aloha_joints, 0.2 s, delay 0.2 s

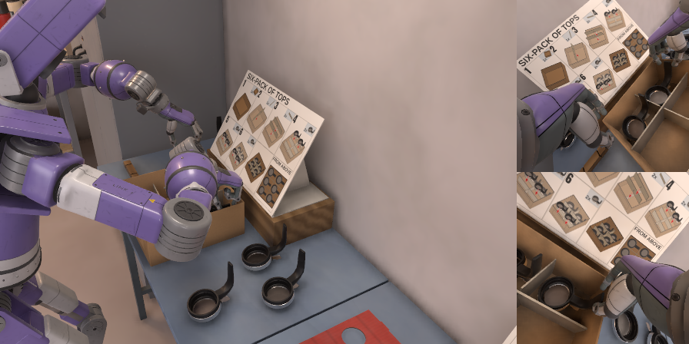R joints 85 44 -80 119 34 -81 76, 490 -110 117, 0 0 -100, 100 -1 0, 17, tips 15 24 124, 16 69 126, 7 44 65, -10 42 58. L joints 94 59 -78 127 52 -68 51, 469 144 188, 3 0 -100, -94 35 -2, 38, tips 15 -21 125, 21 -73 125, 4 -73 125, -12 -74 122. Torso joints 470. Base. Camera 81 -1031 859, 41 74 -54, 88 -48 0
[1.642, 1.035, -1.356, 2.212, 0.912, -1.178, 0.892, 0.39, 0.015, -0.021, 0.125, 0.021, -0.073, 0.125, 0.004, -0.073, 0.125, -0.012, -0.074, 0.122, 1.490, 0.775, -1.400, 2.068, 0.595, -1.409, 1.321, 0.18, 0.015, 0.024, 0.124, 0.016, 0.069, 0.126, 0.007, 0.044, 0.065, -0.010, 0.042, 0.058, 0.470, 0.000, 0.000, 0.000]

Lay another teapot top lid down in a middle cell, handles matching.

[1.698, 0.701, -1.429, 2.011, 0.913, -1.147, 0.629, 0.39, 0.015, -0.021, 0.125, 0.021, -0.073, 0.125, 0.004, -0.074, 0.125, -0.012, -0.074, 0.122, 1.535, 0.957, -1.318, 2.258, 0.724, -1.461, 1.284, 0.24, 0.016, 0.021, 0.124, 0.016, 0.073, 0.126, 0.007, 0.044, 0.073, -0.010, 0.040, 0.065, 0.471, 0.000, 0.000, 0.000]
